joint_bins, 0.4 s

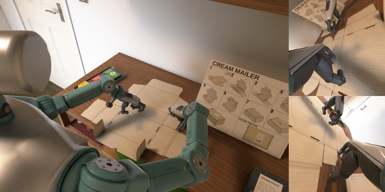R joints 52 25 -47 56 78 -51 -58, 609 -181 21, 17 3 -98, 47 87 11, 30, tips 16 16 107, 16 78 108, 6 44 74. L joints 44 8 -39 69 42 -62 -21, 556 37 19, 0 0 -100, -63 77 0, 29, tips 16 -16 107, 16 -77 108, 6 -44 74. Torso joints 373. Base. Camera -75 -425 847, 63 39 -68, 50 -86 -3

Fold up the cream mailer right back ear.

127 129 128 130 127 128 130 80 128 128 128 128 128 128 128 128 128 128 128 128 128 128 128 128 78 128 128 128 128 128 128 128 128 128 128 128 128 128
